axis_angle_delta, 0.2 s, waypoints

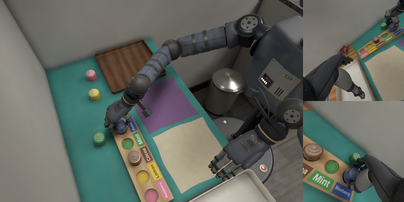R 681 -199 54, 0 0 -100, 100 -4 0, 42, tips 15 18 124, 21 75 125, 4 75 125, -12 69 122, -27 71 110. L 456 142 219, 0 0 -100, -100 0 0, 96, tips 15 12 123, 21 -106 124, 4 -106 125, -13 -107 122, -28 -104 102. Base. Camera 768 231 837, -27 -50 -82, -88 47 0

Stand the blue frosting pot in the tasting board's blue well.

right position: 0.0 0.0 -0.7; gripper: 2.8; thumb: 0.0 1.1 -0.1; index: 0.0 -0.7 -0.1; middle: 0.0 -0.3 -0.1; ring: 0.0 0.0 0.0; little: 0.0 0.1 0.0
left position: 0.1 -0.1 0.0
base: 0.0 0.0 0.1
